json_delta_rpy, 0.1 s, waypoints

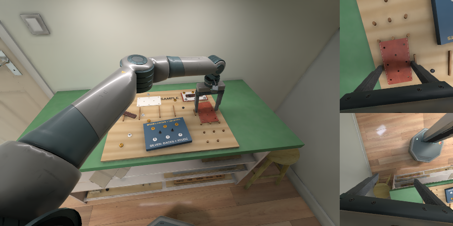R 347 -493 318, 0 0 -100, 0 100 0, 128. L 725 -65 27, 2 -5 -100, -29 96 -6, 104. Base. Head 12 44. Camera 135 15 544, 70 16 -70, 22 -98 0

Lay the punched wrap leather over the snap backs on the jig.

{"right": {"position": {"x": 0.2, "y": 0.1, "z": 0.3}, "rotation": {"roll": -0.1, "pitch": -0.1, "yaw": 0.0}}, "left": {"position": {"x": -6.9, "y": -3.3, "z": 0.5}, "rotation": {"roll": -0.5, "pitch": 0.4, "yaw": -0.5}}, "base": {"forward": -0.1, "left": 0.1, "turn_left": 0.0}, "head": {"pan": -0.2, "tilt": 0.0}}
